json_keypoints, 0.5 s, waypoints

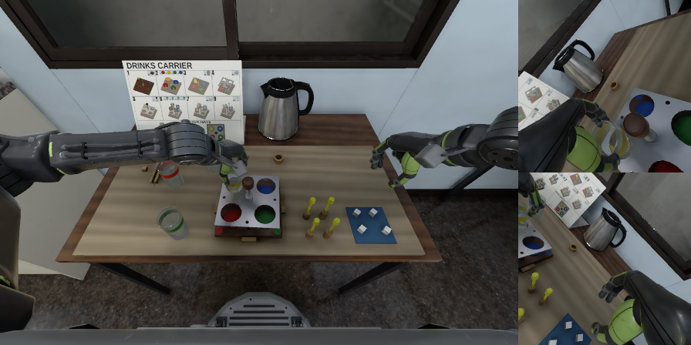R 390 -293 215, 0 0 -100, 97 25 0, 40, tips 15 19 124, 24 74 125, 6 75 125, -10 40 66, -21 39 60. L 456 70 130, 1 3 -100, -87 50 0, 51, tips 15 -14 124, 24 -79 125, 6 -81 125, -10 -42 56, -22 -42 51. Base. Head 0 52. Camera 98 -1 586, 62 0 -78, 0 -100 0
{"right": {"points": [390.0, -292.8, 334.6, 361.4, -300.2, 214.5, 419.4, -285.1, 214.7], "thumb": [14.9, 19.2, 124.0], "index": [24.1, 73.8, 125.1], "middle": [5.9, 74.6, 125.3], "ring": [-9.8, 40.1, 65.8], "little": [-21.1, 38.8, 59.6]}, "left": {"points": [453.9, 66.3, 249.6, 424.8, 87.9, 129.8, 486.6, 52.3, 129.5], "thumb": [15.3, -13.9, 124.3], "index": [23.9, -79.2, 125.2], "middle": [6.3, -81.2, 125.3], "ring": [-9.8, -42.0, 56.1], "little": [-22.1, -42.2, 51.0]}, "base": [0.0, 0.0, 0.000], "head": [-0.001, 0.900]}

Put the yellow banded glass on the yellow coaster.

{"right": {"points": [389.9, -292.8, 334.5, 361.4, -300.3, 214.4, 419.6, -285.2, 214.6], "thumb": [14.8, 19.1, 123.8], "index": [24.2, 73.8, 125.1], "middle": [6.3, 74.6, 124.6], "ring": [-9.9, 40.2, 65.3], "little": [-21.3, 39.2, 59.2]}, "left": {"points": [453.7, 66.5, 247.5, 419.1, 91.3, 127.7, 491.8, 49.3, 127.4], "thumb": [15.5, -6.1, 124.3], "index": [24.0, -86.2, 124.8], "middle": [6.3, -88.1, 125.3], "ring": [-9.8, -41.0, 58.1], "little": [-22.1, -41.2, 52.0]}}
